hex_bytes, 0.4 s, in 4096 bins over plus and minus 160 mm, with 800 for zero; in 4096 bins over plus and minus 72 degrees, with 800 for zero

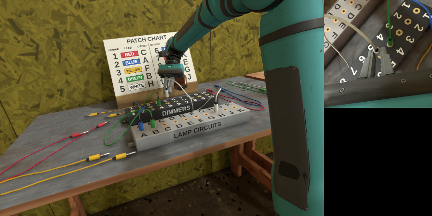R 1 212 743, -26 74 -62, -92 1 39, 12. Camera 312, -4 36 93, 99 11 0

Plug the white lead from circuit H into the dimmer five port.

7AF80185A800800800FF8
